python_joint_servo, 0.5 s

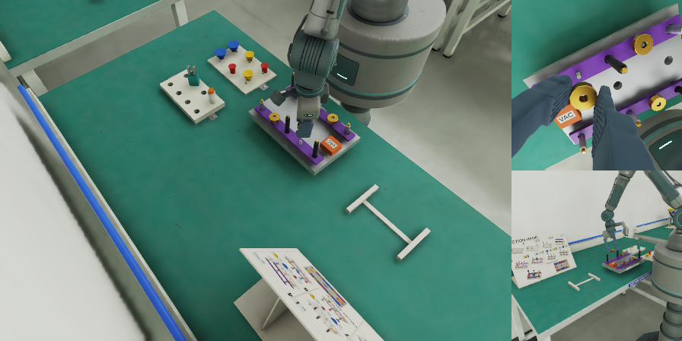R joints -22 34 120 -9 37 -110, 429 135 959, -13 -15 -98, -63 -75 20, 29. Torso joints 281. Base. Camera 872 547 1652, -31 -45 -84, -79 61 -3
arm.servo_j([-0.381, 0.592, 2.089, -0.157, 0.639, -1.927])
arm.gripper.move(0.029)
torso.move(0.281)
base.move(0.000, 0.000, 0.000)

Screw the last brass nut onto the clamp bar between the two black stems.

arm.servo_j([-0.382, 0.698, 2.078, -0.181, 0.543, -1.897])
arm.gripper.move(0.000)
